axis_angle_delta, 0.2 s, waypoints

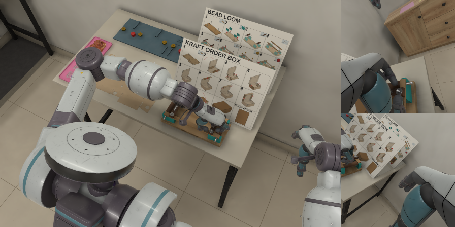R 556 -536 1042, 0 1 -100, 94 35 0, 119, tips 21 -14 152, 30 130 154, 6 130 155. L 591 -200 879, 1 -1 -100, -38 92 -1, 15, tips 24 -33 133, 26 -82 135, 9 -54 91. Base. Camera -41 -398 2068, 45 28 -85, 47 -88 -5

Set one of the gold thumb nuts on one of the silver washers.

right position: 0.0 0.1 0.0; rotation: 0.06 -0.79 0.61 0.2; thumb: 0.0 0.0 0.0; index: 0.0 0.0 0.0; middle: 0.0 0.0 0.0
left position: 0.2 0.7 1.5; rotation: -0.01 0.49 0.87 0.9; gripper: 1.8; thumb: 0.0 0.2 0.0; index: -0.1 -0.3 0.0; middle: 0.0 0.0 0.2
base: -0.1 0.0 0.0
